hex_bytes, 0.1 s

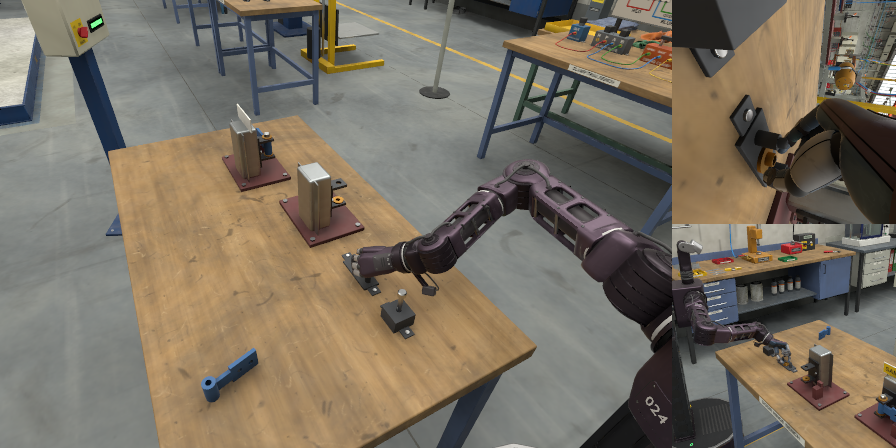R 81 657 644, -23 68 70, -95 0 -31, 10, tips 12 23 105, 13 55 105, 6 36 62, -8 34 55, -18 33 50. Base. Camera 681, 2 64 77, 100 -3 0

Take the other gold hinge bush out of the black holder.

8097FA81B800800800DE8800800800800800800800800800800800800800800800800800800
